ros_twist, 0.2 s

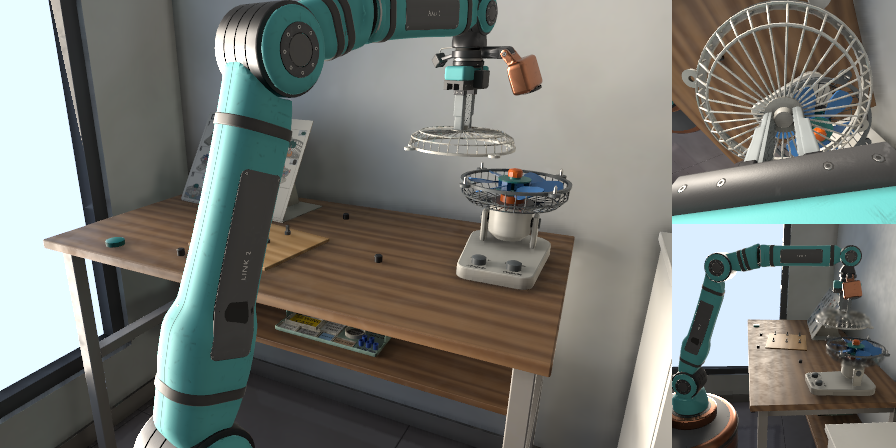R 655 -407 299, 0 1 -100, 83 -55 -1, 23. Base. Camera -497 -293 441, 94 14 -32, 14 -99 0

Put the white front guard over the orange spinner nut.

twist: {linear: {x: -0.040, y: -0.272, z: -0.014}, angular: {x: 0.00, y: 0.00, z: 0.00}}
gripper: {position: 0.000}
cmd_vel: {linear: {x: 0.000, y: 0.000}, angular: {z: 0.00}}
